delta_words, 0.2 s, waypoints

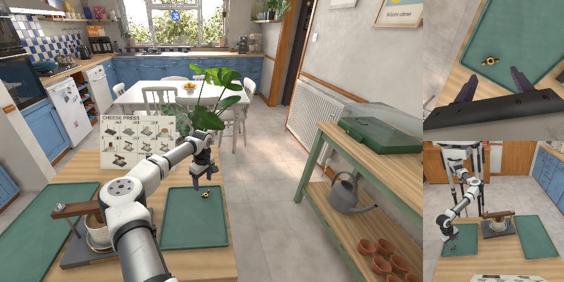R -39 598 600, 0 100 -1, -64 -1 -77, 72. Base. Camera 692, 0 53 85, 100 0 0

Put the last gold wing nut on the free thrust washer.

R down 5 tipaway 1
